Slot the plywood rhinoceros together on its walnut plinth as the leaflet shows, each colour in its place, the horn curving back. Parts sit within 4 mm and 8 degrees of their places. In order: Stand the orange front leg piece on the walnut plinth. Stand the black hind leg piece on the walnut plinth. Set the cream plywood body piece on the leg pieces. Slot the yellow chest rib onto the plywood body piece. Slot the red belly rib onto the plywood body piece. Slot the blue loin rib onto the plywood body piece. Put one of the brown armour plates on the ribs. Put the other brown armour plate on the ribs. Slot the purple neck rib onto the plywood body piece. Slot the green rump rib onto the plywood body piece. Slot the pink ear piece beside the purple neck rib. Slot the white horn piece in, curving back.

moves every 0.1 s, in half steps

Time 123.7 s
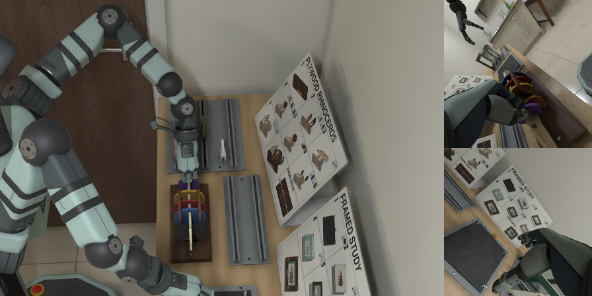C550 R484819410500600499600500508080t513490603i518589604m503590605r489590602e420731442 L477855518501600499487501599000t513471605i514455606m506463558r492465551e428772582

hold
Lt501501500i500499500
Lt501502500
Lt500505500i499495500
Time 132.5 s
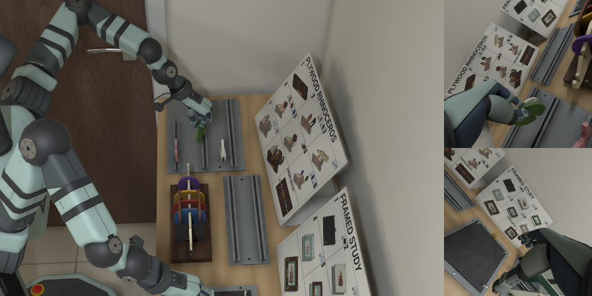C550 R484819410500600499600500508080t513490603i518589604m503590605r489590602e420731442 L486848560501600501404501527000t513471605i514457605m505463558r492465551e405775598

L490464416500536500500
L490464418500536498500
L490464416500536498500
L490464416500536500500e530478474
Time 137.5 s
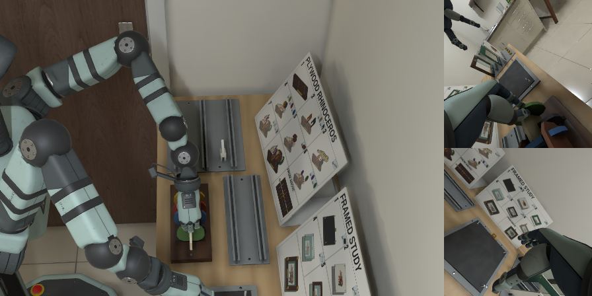C550 R484819410500600500600500508080t513490603i518589604m503590605r489590602e420731442 L479854478500600503486497599000t513471605i514457605m505463558r492465551e444770553

hold
hold
hold
Lt500496499i500501500
L498498502t499500500i500499500
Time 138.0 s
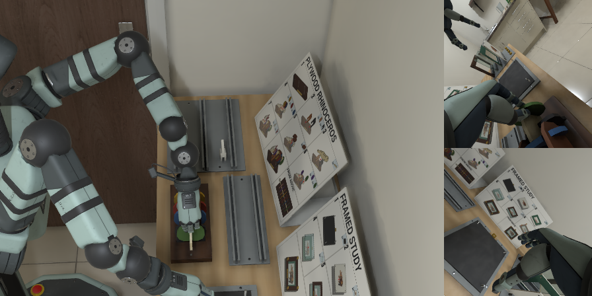C550 R484819410500600500600500508080t513490603i518589604m503590605r489590602e420731442 L479854478500600503486497599000t513471605i514456606m505463558r492465551e444770553

Lt500501500
hold
L498498500t501501500i500498501
hold
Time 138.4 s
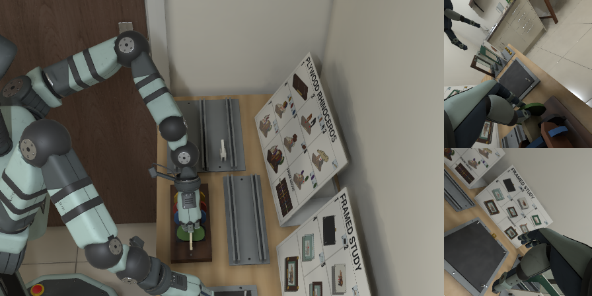C550 R484819410500600500600500508080t513490603i518589604m503590605r489590602e420731442 L479854478500600503486497599001t513474605i514457606m505463558r492465551e444769553

Lt501504500i499493501
Lt500506499i498487499m500500502r500501502
Lt500503499i499490499m500500503r500501503
Lt500496499i500499499m500500504r500501503
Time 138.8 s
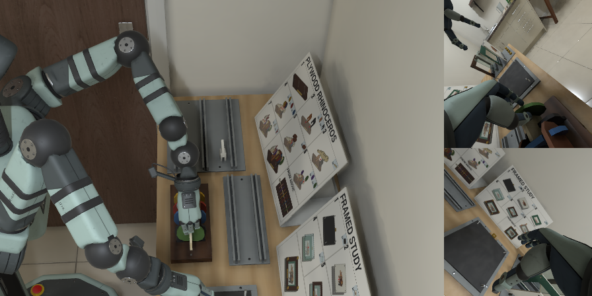C550 R484819410500600500600500508080t513490603i518589604m503590605r489590602e420731442 L479854478500600503486497599010t513478605i513447605m505463560r492466553e444769553

L498492500t500498500i499500500m500500502r500500503e500504504
L498484502500498500500t500502500i500497500m500500502
L496472504500494500500t500503500i500496500
L496464508500490500500t500501500
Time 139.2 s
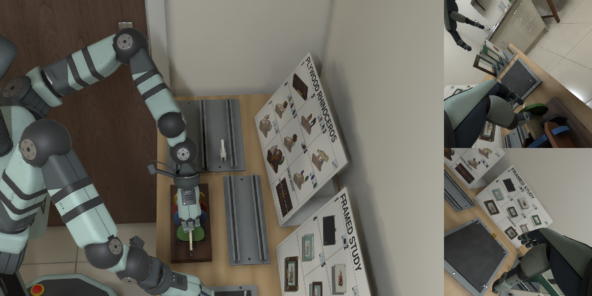C550 R485819410500600500600500508080t513490603i518589604m503590605r489590602e420731442 L479850479500600503483497599011t513478604i513446605m505463562r492466555e444768554

L494462522500482500500t500499500
L492468538498474500500
L490480554498466500500
L490492568500462500500
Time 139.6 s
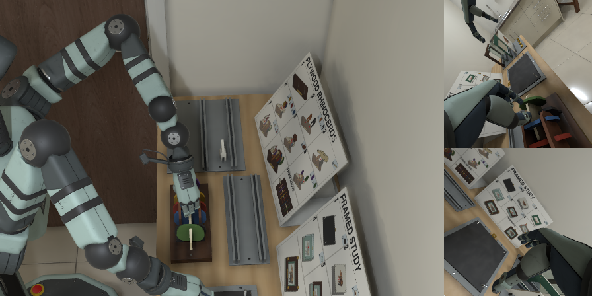C550 R484819410500600500600500508080t513490603i518589604m503590605r489590602e420731442 L478844488500600503463497593010t513477605i513445606m505463563r492466556e438764562

L490498572500462500500
L488500574498462500500e466506560
L488502574498462500500e464510558
L488502572500462500500
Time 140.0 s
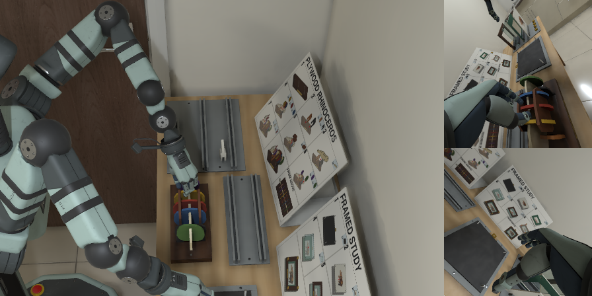C550 R484819410500600500600500508080t513490603i518589604m503590605r489590602e420731442 L476845503499600501438498579010t513477605i513445606m505463563r492466556e430764575

L488502574500462500500
L488502574500462500500
L488504572500462500500
L488506572500462500500
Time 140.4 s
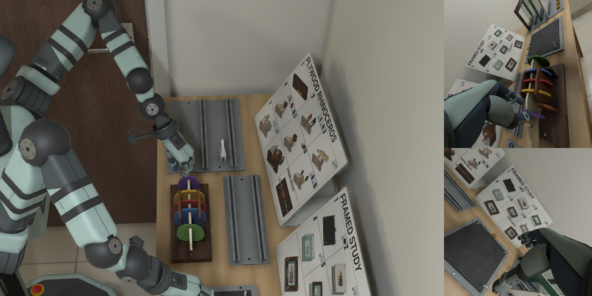C550 R484819410500600500600500508080t513490603i518589604m503590605r489590602e420731442 L473845519499600501419499558010t513477605i513445606m505463563r492466556e421765585

L490508572500462500500
L490512570500462500500
L488518568500462498500e468526532
L488524568500462498500
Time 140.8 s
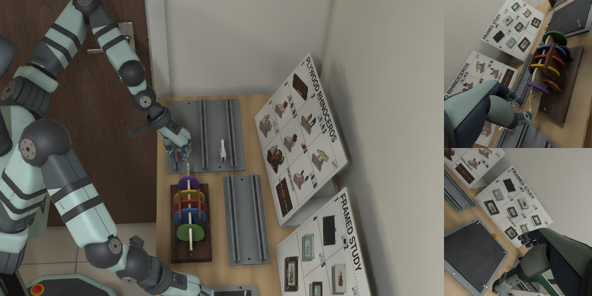C550 R484819410500600500600500508080t513490603i518589604m503590605r489590602e420731442 L471849534500600500406500533010t513477605i513445606m505463563r492466556e412768592

L490528568500462500500
L490526566500462500500
L490528566500462500500
L490528560500466498500
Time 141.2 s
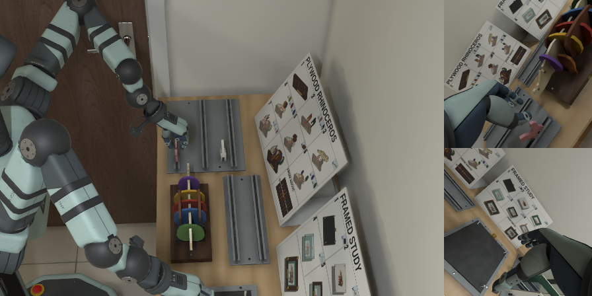C550 R484819410500600500600500508080t513490603i518589604m503590605r489590602e420731442 L469855549500600499400500506010t513477605i513445606m505463563r492466556e406774598

L492524548502472498500
L492522536502480500500
L496516518500488500500
L498510506
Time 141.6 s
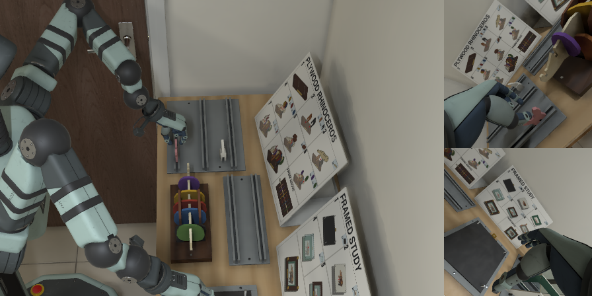C550 R484819410500600499600500508080t513490603i518589604m503590605r489590602e420731442 L468859555500600499400500493010t513477605i513445606m505463563r492466556e403777599

L498502500
hold
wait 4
L498498496
hold
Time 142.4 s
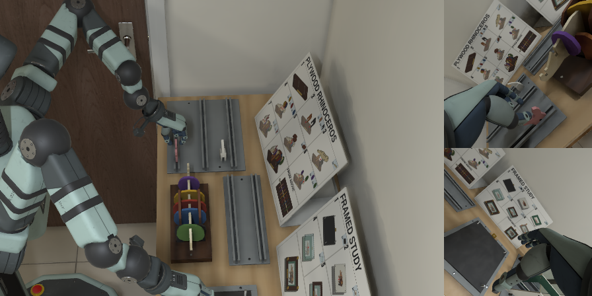C550 R484819410500600499600500508080t513490603i518589604m503590605r489590602e420731442 L468860555500600500400500493010t513477605i513445606m505463563r492466556e404777600

hold
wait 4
L498502498
L498506498
L498514500
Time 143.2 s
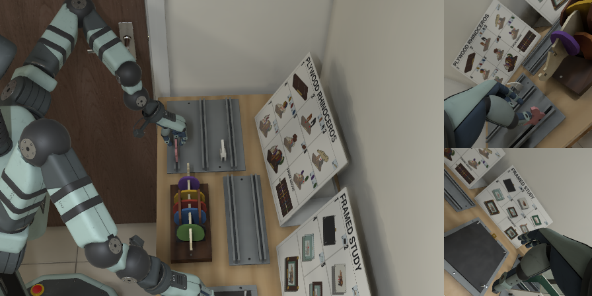C550 R484819410500600499600500508080t513490603i518589604m503590605r489590602e420731442 L468860555500600500400500493010t513477605i513445606m505463563r492466556e404778599

L496522500
L496530500
L498530498
L498522498500502500500
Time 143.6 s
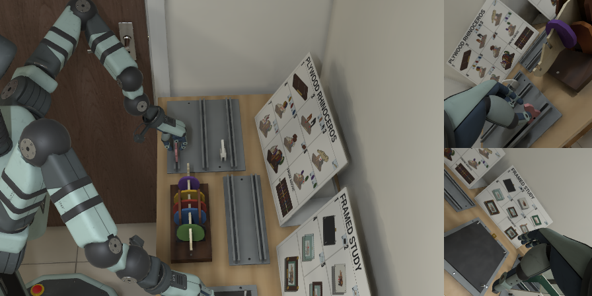C550 R484819410500600499600500508080t513490603i518589604m503590605r489590602e420731442 L468866555500600500400500493010t513477605i513445606m505463563r492466556e406780599

L498514498
hold
hold
hold
Lt500496500i500504500
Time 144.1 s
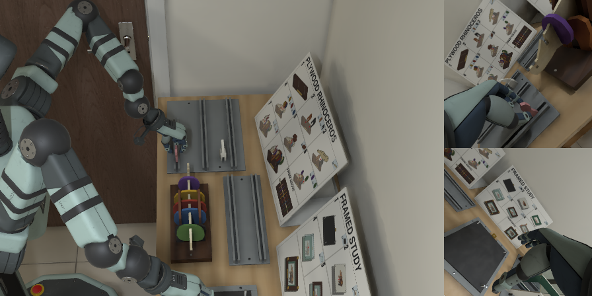C550 R484819410500600499600500508080t513490603i518589604m503590605r489590602e420731442 L468868555500600500400500494010t513477605i513445606m505463563r492466556e406781600

Lt500495500i500506500
Lt499495500i500506500
Lt500495500i501506500
Lt500495500i501506500
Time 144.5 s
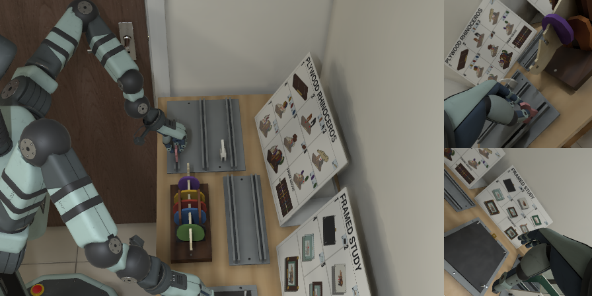C550 R484819410500600499600500508080t513490603i518589604m503590605r489590602e420731442 L468868555500600500400500494001t513471605i513452606m505463563r492466556e406781600

Lt500495500i501506499
Lt500498500i500503499
Lt500495498i500506498m500500499r500500499
Lm500500497r500500497
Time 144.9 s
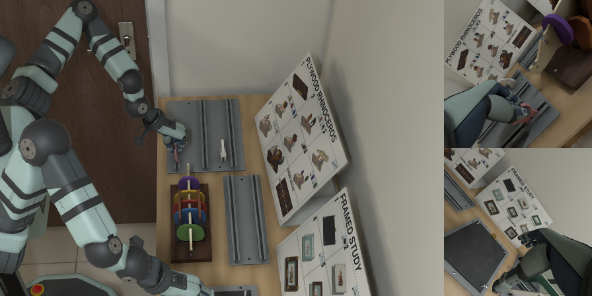C550 R484819410500600499600500508080t513490603i518589604m503590605r489590602e420731442 L468868555500600500400500494000t513469605i513454606m505463562r492466555e406781600

Lt500494498i501507498
L498496498m500500497
L498490498r500500498
L498480498
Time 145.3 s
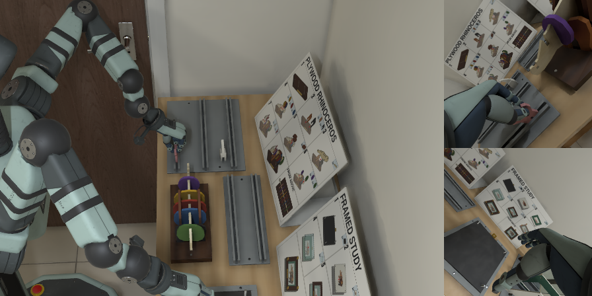C550 R484819410500600499600500508080t513490603i518589604m503590605r489590602e420731442 L468868555500600500400500494000t512469605i514455606m505463559r492466552e406781600

L498468498
L498460496502504500500
L500456492502510500500e488488502
L500458486500518500500e482494506
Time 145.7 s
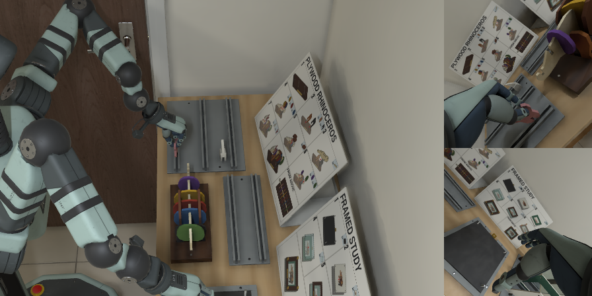C550 R484819410500600499600500508080t513490603i518589604m503590605r489590602e420731442 L468860554500600500400500497000t512469605i514455606m505463558r492466551e403778600

L502464482500528500500e482496506
L502470478500534500500e488500504
L504474476502536500500e494500502
L504476474500538500500
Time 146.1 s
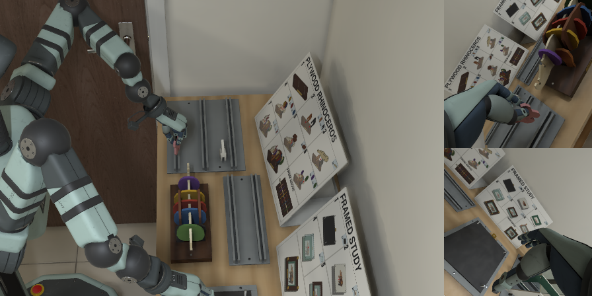C550 R484819410500600499600500508080t513490603i518589604m503590605r489590602e420731442 L469854550500600500402500520000t512469605i514455606m505463558r492466551e400778601

L504476474500538500500
L504474474500538500500
L504474474500538500500
L502474474500540500500
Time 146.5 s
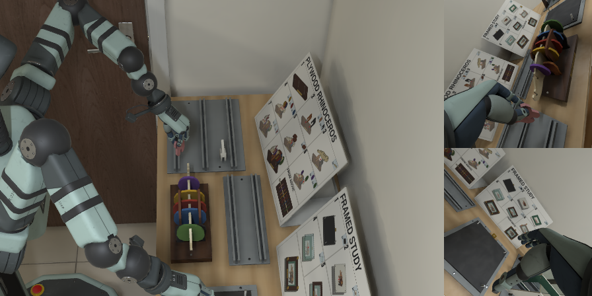C550 R484819410500600499600500508080t513490603i518589604m503590605r489590602e420731442 L470849545500600500412500547000t512469605i514455606m505463558r492466551e400776601

L502476474500538498500t502494498i501505498m500500499
L504476474500538498500
L504478474500538500500
L504478472500538500500
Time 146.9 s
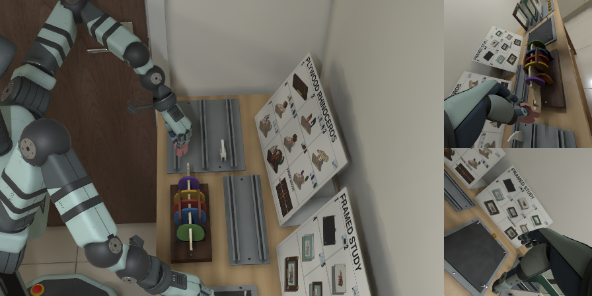C550 R484819410500600499600500508080t513490603i518589604m503590605r489590602e420731442 L471844540501600500429500570000t513469604i514454606m505463558r492466551e403773599

L504482470500538500500
L504482470502538498500
L504482470502538498500
L504482468500538500500
